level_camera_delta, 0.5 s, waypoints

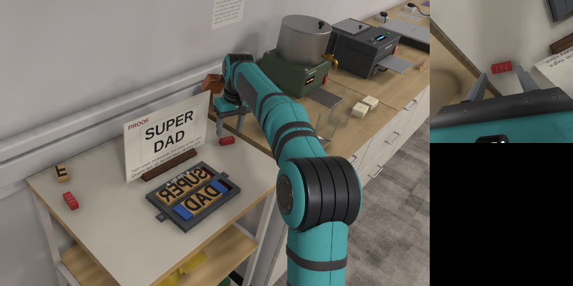R 123 703 981, 0 100 0, -90 0 -43, 63. Camera 759, 7 61 79, 99 -11 0

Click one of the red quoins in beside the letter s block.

R500529501500500501500
